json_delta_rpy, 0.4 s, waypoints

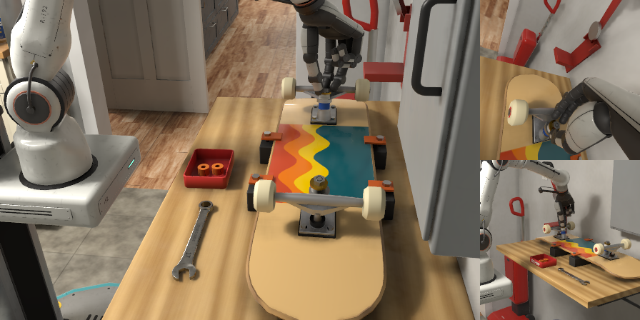R 643 192 142, 3 -16 -99, 59 80 -11, 20, tips 21 46 176, 34 86 178, 9 88 178, -14 57 93, -31 57 83. Base. Camera 647 -903 573, -16 85 -50, 99 16 -4

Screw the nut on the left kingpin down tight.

{"arm": {"position": {"x": -0.1, "y": 0.5, "z": 0.0}, "rotation": {"roll": 0.3, "pitch": 0.3, "yaw": 0.0}, "grip": 0.08, "thumb": {"thumb_x": 0.0, "thumb_y": 4.2, "thumb_z": 0.0}, "index": {"index_x": -0.1, "index_y": -5.1, "index_z": -0.1}, "middle": {"middle_x": 0.0, "middle_y": -5.0, "middle_z": 0.0}, "ring": {"ring_x": -0.1, "ring_y": 0.3, "ring_z": -0.4}, "little": {"little_x": 0.2, "little_y": -0.7, "little_z": 0.7}}, "base": {"forward": -0.4, "left": 0.0, "turn_left": 0.0}}
